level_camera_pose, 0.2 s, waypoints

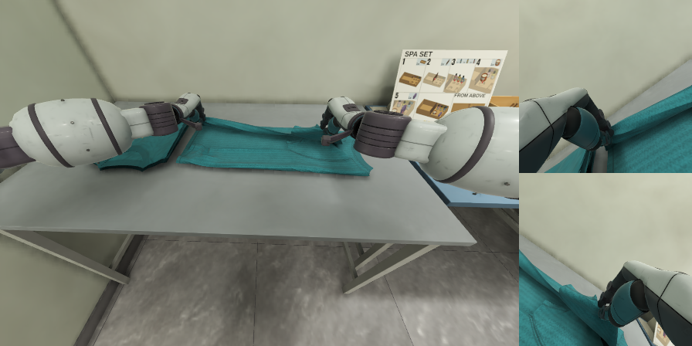R 233 318 529, 3 82 57, -1 -57 82, 0, tips 21 48 154, 32 63 155, 6 60 154. L -248 362 672, 1 82 57, -9 57 -82, 0, tips 20 -50 154, 31 -60 154, 6 -65 155. Base. Head 2 46. Camera 1223, 0 72 70, 100 0 0
R558579382503582557499443582000t500500500i500500500m500500500 L438590418501582557491557418000t500500500i500500500m500500500 B500500500 E500500

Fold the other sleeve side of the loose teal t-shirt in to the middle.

R558584379502580560497440580000t502522492i497484493m500495497 L438592417501580560491560420000t503477492i498512495m501508497
